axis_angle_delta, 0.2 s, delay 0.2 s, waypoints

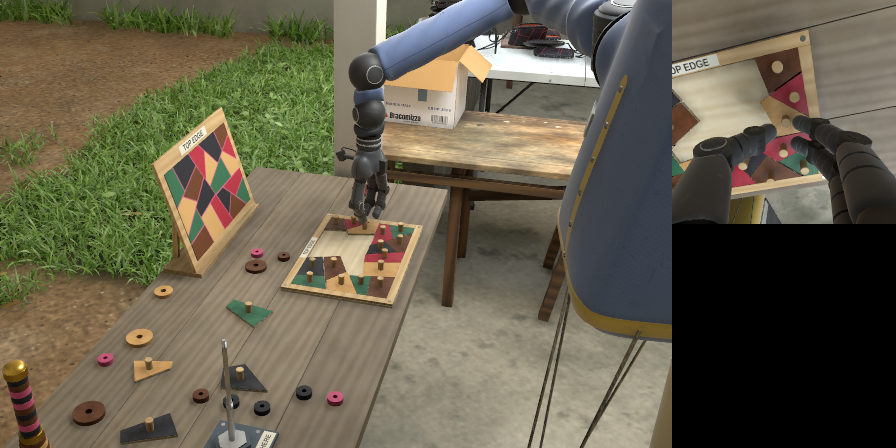R 566 -576 61, 0 1 -100, -38 -93 -1, 19, tips 0 -21 176, 15 20 178, -15 20 178. Base. Camera 358 1130 966, 15 -87 -48, -99 -17 0

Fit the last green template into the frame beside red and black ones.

position: 1.0 1.6 1.8; rotation: 0.01 0.01 -1.00 5.0; gripper: 1.9; thumb: 0.0 0.1 0.0; index: 0.0 -0.1 0.0; middle: 0.0 0.0 0.0
base: 0.0 0.0 0.0
